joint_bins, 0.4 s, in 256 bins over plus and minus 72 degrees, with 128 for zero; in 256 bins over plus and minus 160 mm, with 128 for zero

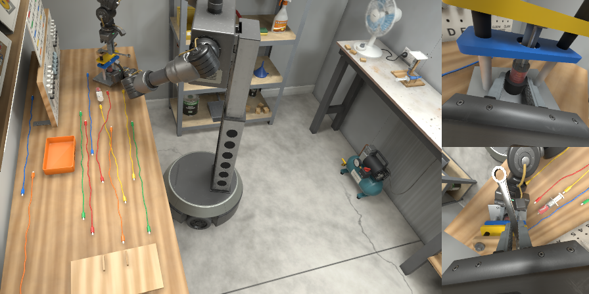R joints 107 14 -118 89 -67 17 -6, 562 -139 1060, 1 -1 -100, 15 99 -1, 13. L joints 55 -8 -115 60 25 -37 -101, 601 -191 887, 76 -56 -33, -59 -81 0, 40. Torso joints 839. Base. Camera 42 1392 2050, -6 -68 -73, -99 -4 12

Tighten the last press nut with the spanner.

125 124 133 121 123 127 157 16 128 128 128 128 128 128 128 58 128 128 128 128
